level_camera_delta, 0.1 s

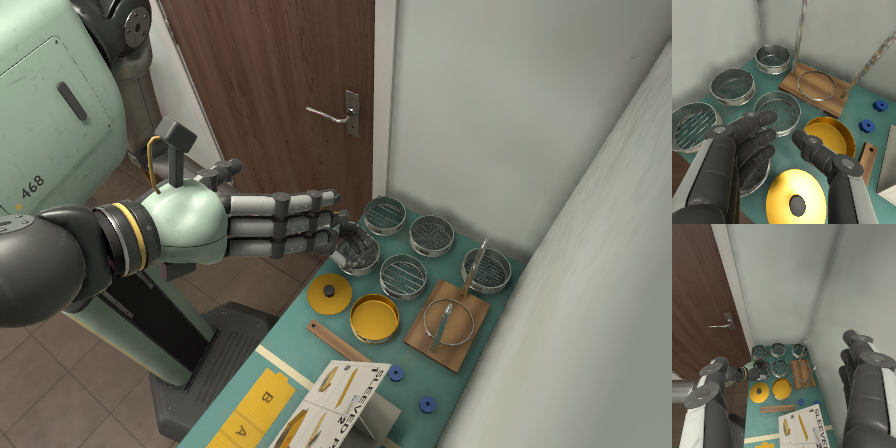R -91 340 290, 62 45 65, 76 -12 -64, 126, tips 0 -75 145, 23 74 147, 0 74 147, -23 74 147. L 7 823 503, 76 65 -5, -9 2 -100, 17, tips 0 18 145, 23 -17 146, 0 -17 146, -23 -17 146. Base. Camera 988, -5 81 58, 100 6 0

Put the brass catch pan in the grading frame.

R500500500 L505531488504499502499t500500500i500500500m500500500r500500500 B500500500
